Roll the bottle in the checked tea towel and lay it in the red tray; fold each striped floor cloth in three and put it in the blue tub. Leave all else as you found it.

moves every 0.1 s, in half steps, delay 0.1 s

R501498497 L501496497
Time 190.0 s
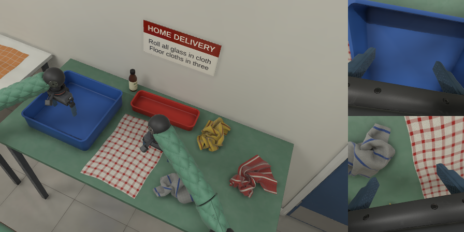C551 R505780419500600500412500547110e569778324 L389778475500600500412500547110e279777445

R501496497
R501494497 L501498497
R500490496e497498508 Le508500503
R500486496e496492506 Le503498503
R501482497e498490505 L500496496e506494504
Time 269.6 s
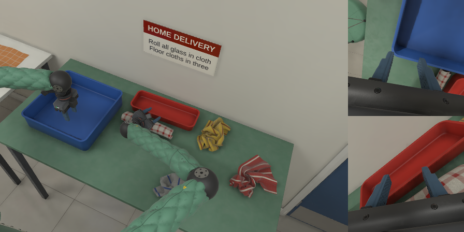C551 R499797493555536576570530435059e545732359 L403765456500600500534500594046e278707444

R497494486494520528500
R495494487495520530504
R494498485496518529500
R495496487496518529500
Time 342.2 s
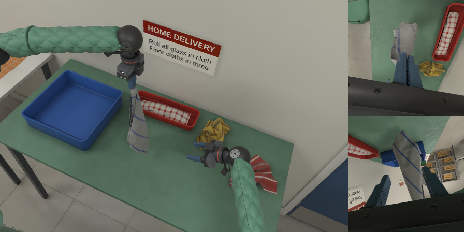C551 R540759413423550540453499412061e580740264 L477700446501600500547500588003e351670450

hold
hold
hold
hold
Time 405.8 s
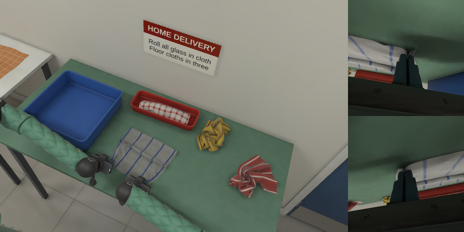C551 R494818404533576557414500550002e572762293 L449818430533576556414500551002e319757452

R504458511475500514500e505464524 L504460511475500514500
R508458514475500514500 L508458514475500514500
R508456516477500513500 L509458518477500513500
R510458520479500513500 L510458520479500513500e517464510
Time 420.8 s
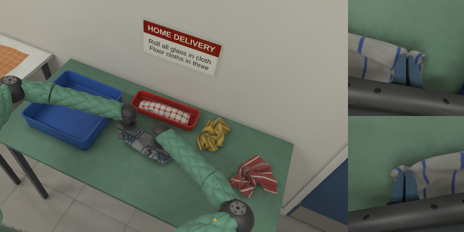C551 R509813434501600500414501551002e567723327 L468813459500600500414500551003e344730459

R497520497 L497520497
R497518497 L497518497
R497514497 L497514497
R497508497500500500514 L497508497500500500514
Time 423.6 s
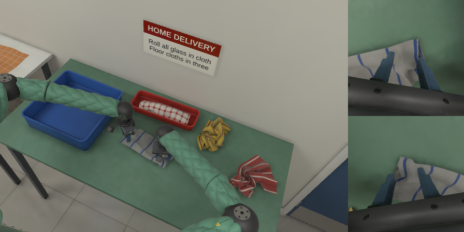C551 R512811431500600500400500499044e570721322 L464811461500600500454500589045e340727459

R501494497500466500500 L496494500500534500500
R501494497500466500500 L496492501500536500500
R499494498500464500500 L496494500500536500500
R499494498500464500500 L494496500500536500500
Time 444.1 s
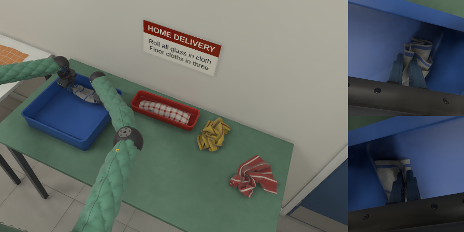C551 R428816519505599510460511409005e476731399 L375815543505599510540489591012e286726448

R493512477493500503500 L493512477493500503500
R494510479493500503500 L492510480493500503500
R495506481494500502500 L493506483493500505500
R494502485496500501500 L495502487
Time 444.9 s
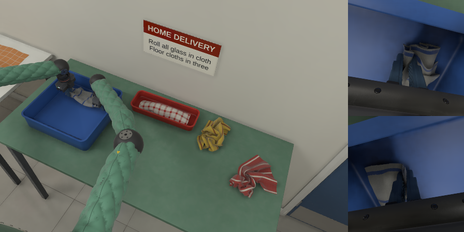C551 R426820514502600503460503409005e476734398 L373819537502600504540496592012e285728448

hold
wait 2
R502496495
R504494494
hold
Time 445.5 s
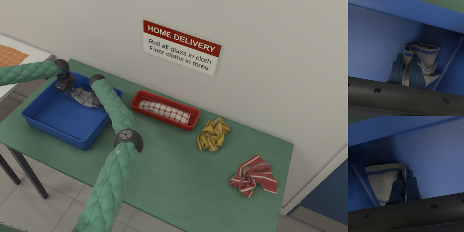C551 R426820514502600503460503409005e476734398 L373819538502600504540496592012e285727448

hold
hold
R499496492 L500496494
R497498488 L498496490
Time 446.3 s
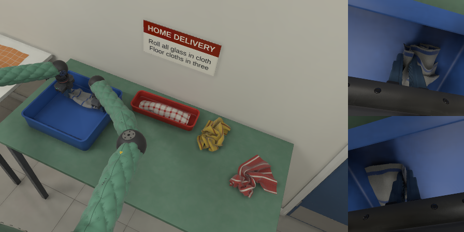C551 R425820511502600503460504409005e479734398 L371819535502600504540496592012e283727447

R496498484 L496498484
R496496489501500502514 L497498488
R499498492501500502503 L497496493
R502498493500500500513 L498496494500500500514
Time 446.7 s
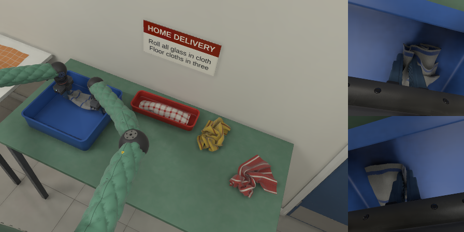C551 R424820509502600503460504409007e481732397 L370820533502600504540496592012e281727446

R500496494 L500496494500500500506
R497496493500500500523 L499496492500500500518
R498496490 L496496491
R497496488500500500512 L498496490500500500524
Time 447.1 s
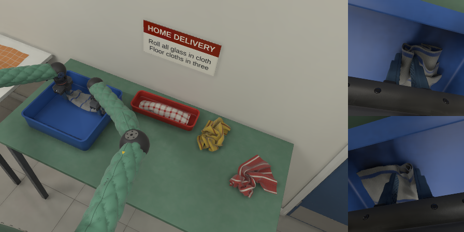C551 R423820508502600503460504409030e482732397 L370820532502600504540496592018e280727445

R497496488 L497496488
R497496486500500500512 L497496486500502500513
R496496484 L496496484
R496496484500500500506 L496496484500500500506
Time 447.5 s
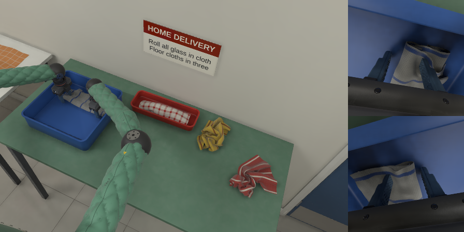C551 R423820506502600503460503409054e483732397 L369820530502600504541496591054e278727445

R497496486 L495496487
R495496487 L496494489
R497486493 L499486492
R500476496 L500474496e516494509
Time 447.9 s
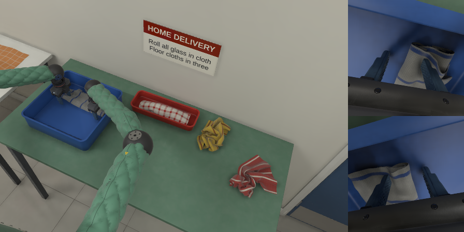C551 R422820503502600503460503409060e485732396 L368819527502600504540496591060e276727444

R501462497 L501462497
R501452497 L501450497
R501448497 L501448497
R501450497e480488508 L501448497
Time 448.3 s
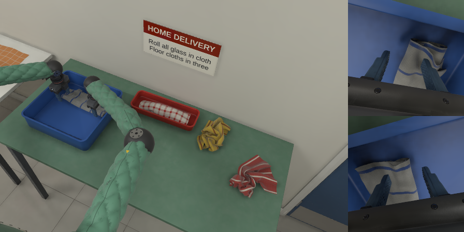C551 R422812504502600503460504409060e486728396 L368812528502600504540496591060e275724443

R502458499e481490505 L502458499e518494508
R502468499e477500507 L502468499
R501482497e476506505 L502482499
Re473516508
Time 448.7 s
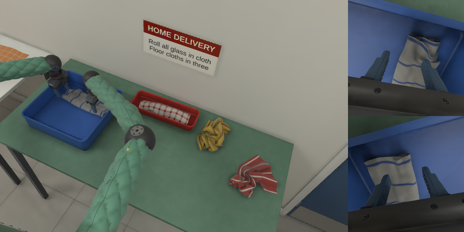C551 R422805504502600503460504409060e487723396 L368804528502600504540496591060e274721443

R501494497
hold
L501492497
hold
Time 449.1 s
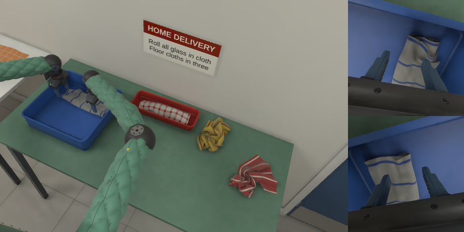C551 R422804504502600503460503409060e487722396 L368804528502600503540496591060e274721443

hold
L501494497
hold
hold
hold
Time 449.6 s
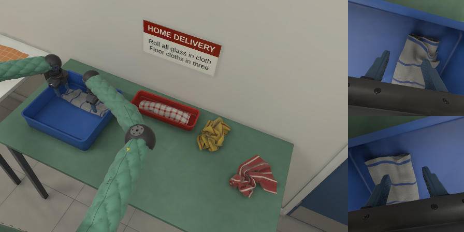C551 R422805504502600503460503409060e487722396 L368804528502600504540496591060e274721443

R506504504500500500503 L500504506
R510512513500500500507 L500512517499500503500
R513522523498500501500 L500520528
R515528528498500501506 L501526534498500501500
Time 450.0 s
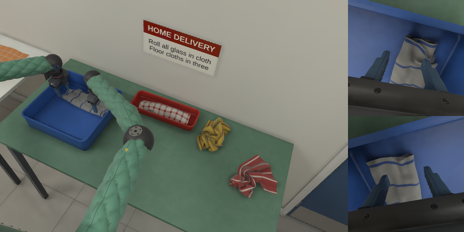C551 R423807506502600502460503409067e486724396 L368806531501600503540497591060e276722444

R514530525498500501500 L499528530496500501500
R512524519498500501500 L501526523
R507522508 L501520513e539516517
R504518500501500502500 L499518503500500500500
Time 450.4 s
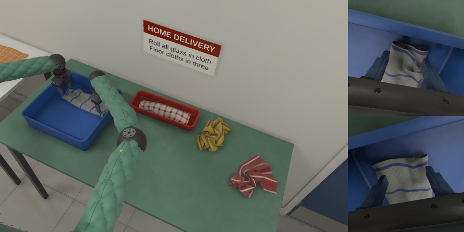C551 R426814512501600500460500408072e479730398 L368813538500600501540499591060e282725447

R504516499 L501516497
R503518497500500500503 L501516497
R500518496 L502516499
R500514496 L500514500
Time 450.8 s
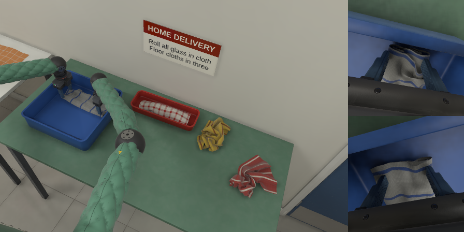C551 R426818512500600500460500408074e477733398 L368817538500600500540500591060e284726447

R501512497500500500497 L501512497
R501510497 L500510496
R500506496e455516507 L500508496
R500506494e459516505 L499504498
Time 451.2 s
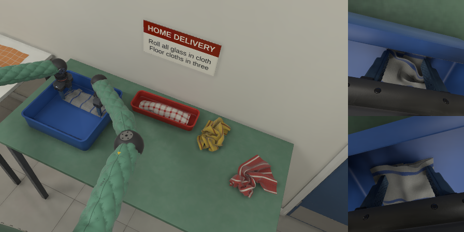C551 R426821513500600499460500408072e476736398 L368821538500600501540499591060e284728447

L499504498
hold
hold
R500506496502500499503
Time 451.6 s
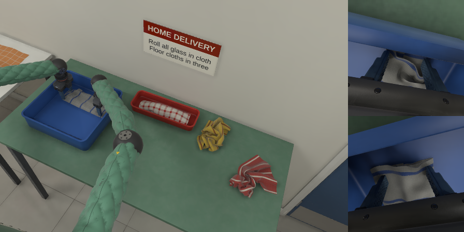C551 R426821512500600499460500408072e475735398 L368821538500600500540500591060e285728448

hold
hold
R499506496500500500497
hold
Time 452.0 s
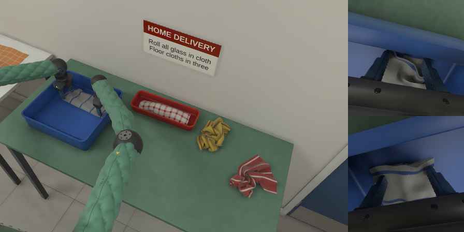C551 R426821512501600500460500408075e475735398 L368821538500600500540500592060e285728448

hold
R500506496503500501504 L501502497500500500505
hold
hold
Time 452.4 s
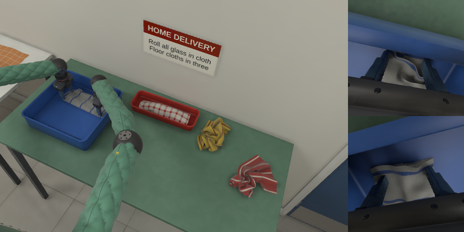C551 R426821512500600500460500408072e475735398 L368821538500600499540500592065e286728448

R500506496500500500500
hold
hold
hold
hold
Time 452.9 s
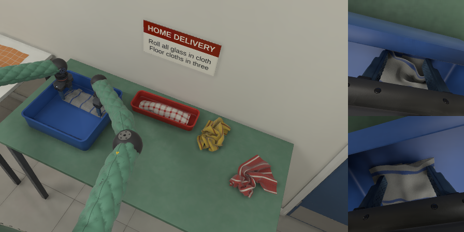C551 R426821512501600499460500408076e475735398 L368821538500600499540500592065e286728448

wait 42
R500506496502500499504 L501502497502500499505
hold
R500506496500500500508 L502502499502500499511
hold
R500504496503500501505 L502502499503500501506
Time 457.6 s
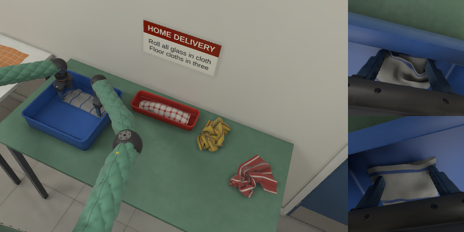C551 R426821512501600499460500408083e475735398 L368821538500600500540500592077e286728448

hold
R500504496500500500504 L502502499502502499505
L503500501
R500504496500500500505 L502500499500500500506
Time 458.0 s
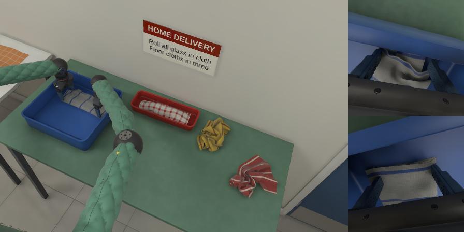C551 R426821512501600500460500409091e475735398 L369821539500600500540500592088e286728448

L502500499
R502504495501500502504 L502500499502500499506
L502500499
R500502496498500501504 L502500499502500499505
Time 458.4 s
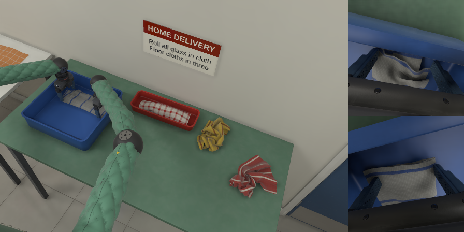C551 R426821512501600500460501409100e476735398 L369821539500600499540501592100e287728448

R500502496498500501500 L503500501
L502500499502500499503
L502500499
R500496496 L502494499
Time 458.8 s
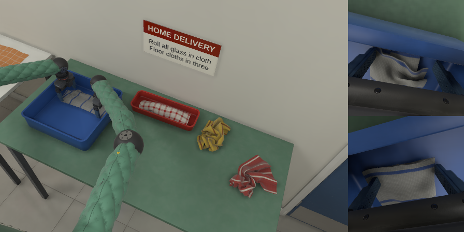C551 R426821512501600501460501408104e476735398 L369821540500600500540500592108e287728449

R500488496 L501484497
R500474496498500501503 L501472497
R500458494 L500458496
R499448492500500500496 L500450494500500500493e513490506
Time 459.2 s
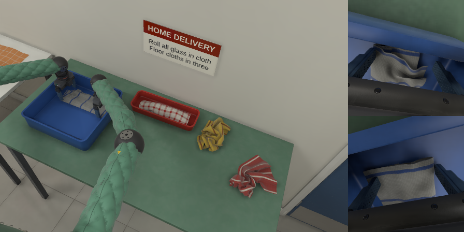C551 R426819512501600500460500408104e477734398 L369818540500600500540500592108e286727448

R498450490 L498448490e510488505
R497454486e481488505 L495450487e507490502
R493454481500500500493 L491454482500500500493e500492500
R490460480 L492460480
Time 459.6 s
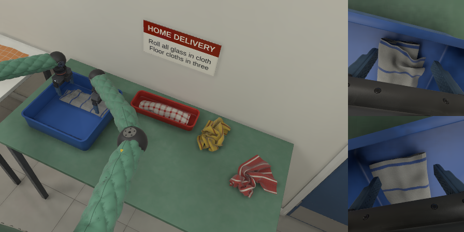C551 R425809511501600500460500408100e480728398 L368809539500600500540500592101e283723447

R492470480500500500497 L493472481500500500496
R497480486 L495480487
hold
hold
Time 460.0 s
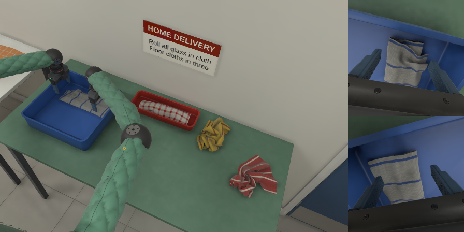C551 R424803508501600500460500409090e484723397 L367802536501600500540500592090e279721445

R500498496
hold
hold
R504506500501500502493 L507504495501500502493e523524510
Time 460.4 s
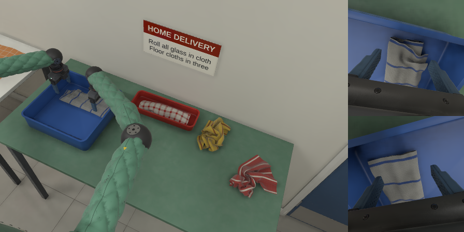C551 R424803508501600500460500408090e484723397 L367802536500600500540500592090e279721445

R511516506 L512516497e529530512
R518528512500500500493 L518530497500500500500e534526515
R519532516500500500493 L522532500500500500493
R516534513500500500493 L516534498500500500493
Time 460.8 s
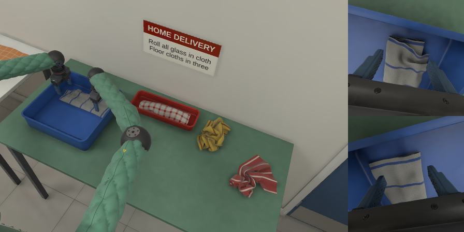C551 R426807510500600500460500408079e483727397 L369806536500600500540500592083e281724446

R514532508502500499493 L512534497500500500493
R507526502502500499493 L507526497502500499493
R504524499502500499493 L505522496502500499493
R501520497500500500493 L500520496500500500493
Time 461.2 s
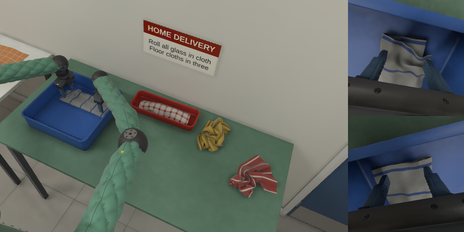C551 R428814512500600500460500408065e480732398 L372814536500600500540500592069e284727447

R500518496500500500493 L501518497500500500493
R500518496500500500493 L501516497500500500493
R503514497500500500493 L501514497500500500493
R501508497502500499493 L499508498500500500493
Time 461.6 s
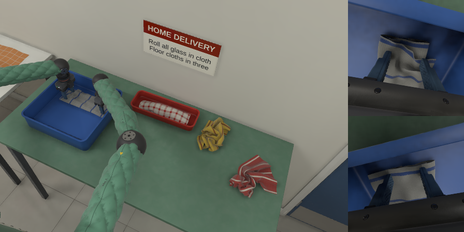C551 R428819512500600500460500408051e478735398 L372819536500600500540500592055e285729448

R501504497502500499493e458514508 L499502498500500500493
L501500497500500500493
R503502497500500500497 L501500497
L501500497502500499497
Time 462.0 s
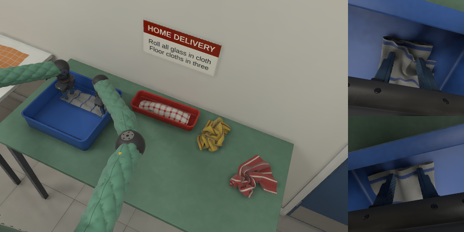C551 R428820512500600500460500408041e478735398 L372820536500600500540500592041e286730448

hold
R500502496
R500502496500500500496 L501500497500500500496
hold
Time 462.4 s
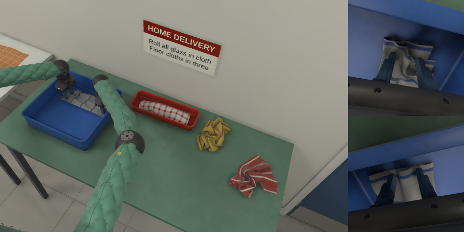C551 R428820513500600500460500408038e477735398 L372820536500600500540500592038e285730448

hold
R500502496502500499494 L501500497500500500494
hold
hold
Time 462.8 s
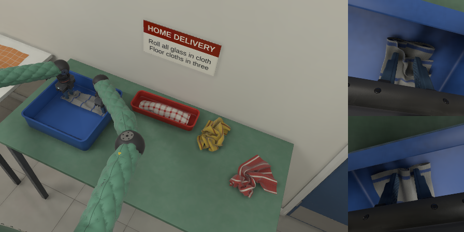C551 R428820512500600500460500408028e477735398 L372820536500600500540500592029e286730448

hold
R501502497500500500494 L501500497502500499494
hold
hold
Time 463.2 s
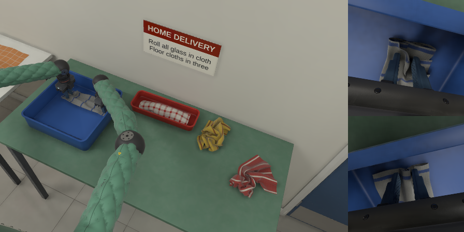C551 R428820513500600500460500408023e477735398 L372820536500600500540500592023e285730448

hold
R502502495500500500494 L502500499500500500493
hold
hold
hold
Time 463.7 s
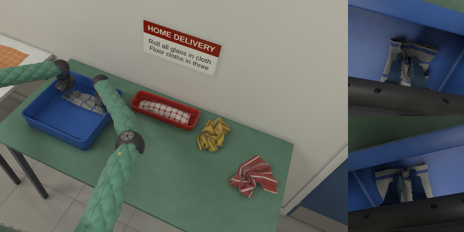C551 R428820513500600500460500408017e477735398 L372820536500600500540500592016e286730448

R500502496502500499493 L500500496502502499494
hold
L501500497500500500500
hold
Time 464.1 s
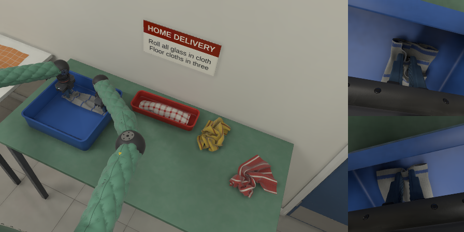C551 R428820513500600500460501408012e478735398 L372820536500600500541500591011e285730448

R500504496498500501496 L501500497500500500496
hold
L501500497
hold
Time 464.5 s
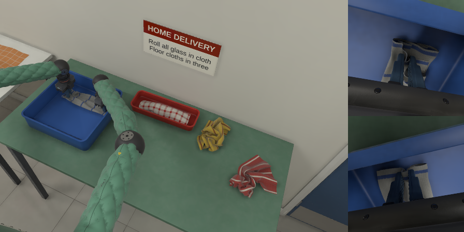C551 R428820513500600500460500408010e477735398 L372820536500600500540500592009e286730448

R502504495500500500497 L501500497500500500497
R502504495500500500497
R500504496500500500497
R500504496500500500497
R500504496500500500497
R500504496500500500497
R502504495500500500497
R502500493500500500497 L501496497
R500492494500502500497 L501488497e518502508
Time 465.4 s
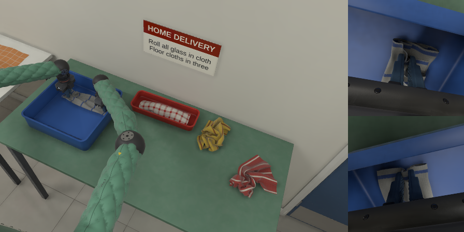C551 R428820513500600500460500408010e477735398 L372820536500600500540500592008e286730448

R499482492500502500497 L500478496503500501497e513494506
R500468489500500500497 L500464494
R499454487500500500497 L499452492500500500500
R496450484500500500497 L498448490500500500497
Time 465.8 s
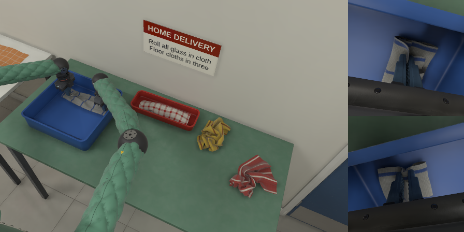C551 R428816512500600500459500409010e480733398 L372816536500600501540499592003e284727448

R496450484 L496450491
R499450486500500500497 L496450491
R499446486e485482506 L496444491500500500504e509486505
R496444484e485478506 L496442489
